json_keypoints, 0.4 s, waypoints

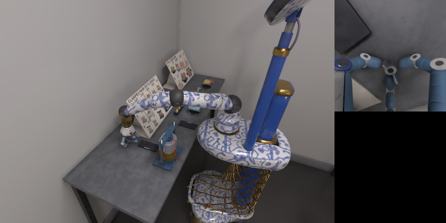R 656 172 0, 1 0 -100, 95 33 1, 37, tips 0 -26 133, 23 13 132, -22 13 132. Base. Camera 177 995 902, 21 -79 -58, -97 -26 0
{"arm": {"points": [655.4, 171.5, 119.6, 629.5, 162.4, -0.6, 682.9, 180.9, -0.2], "thumb": [0.0, -26.3, 132.6], "index": [23.0, 13.2, 132.2], "middle": [-22.4, 13.2, 132.2]}, "base": [0.0, 0.0, 0.000]}

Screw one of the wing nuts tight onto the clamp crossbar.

{"arm": {"points": [655.4, 171.5, 119.5, 634.9, 164.2, -0.6, 677.6, 178.9, -0.3], "thumb": [0.0, -20.3, 132.6], "index": [17.6, 10.5, 132.2], "middle": [-17.0, 10.4, 132.2]}, "base": [0.0, 0.0, 0.001]}
